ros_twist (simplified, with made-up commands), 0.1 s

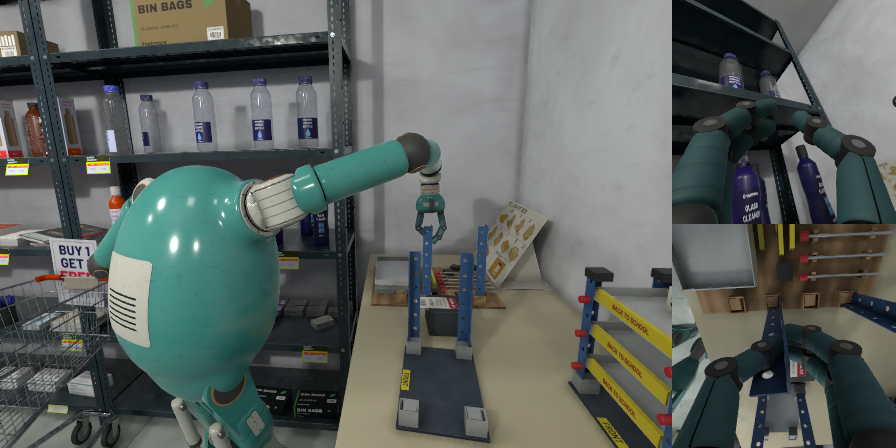R 572 -360 229, 3 -4 -100, 49 -87 4, 0, tips 0 -6 144, 12 7 146, -12 7 146. L 287 250 322, 50 -26 83, -5 -96 -27, 15, tips 0 17 145, 12 -15 146, -12 -15 146. Base. Camera -545 -814 539, 78 59 -21, 59 -80 -3

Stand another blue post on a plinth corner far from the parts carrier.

right_twist: {linear: {x: 0.000, y: -0.001, z: 0.077}, angular: {x: 0.00, y: 0.00, z: 0.00}}
right_gripper: {position: 0.000}
right_thumb: {thumb_x: 0.000, thumb_y: 0.000, thumb_z: 0.000}
right_index: {index_x: 0.000, index_y: 0.000, index_z: 0.000}
right_middle: {middle_x: 0.000, middle_y: 0.000, middle_z: 0.000}
left_twist: {linear: {x: 0.000, y: 0.000, z: 0.000}, angular: {x: 0.00, y: 0.00, z: 0.00}}
left_gripper: {position: 0.015}
left_thumb: {thumb_x: 0.000, thumb_y: 0.000, thumb_z: 0.000}
left_index: {index_x: 0.000, index_y: 0.000, index_z: 0.000}
left_middle: {middle_x: 0.000, middle_y: 0.000, middle_z: 0.000}
cmd_vel: {linear: {x: 0.000, y: 0.000}, angular: {z: 0.00}}
